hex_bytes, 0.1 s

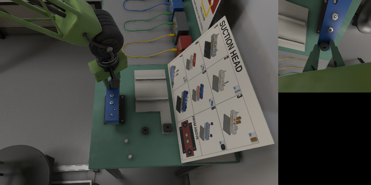R -86 580 351, 0 100 0, -83 0 -56, 32. Base. Camera 674, 2 88 48, 100 -2 0

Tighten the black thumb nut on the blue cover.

8008008007FE7FE615B06800800800
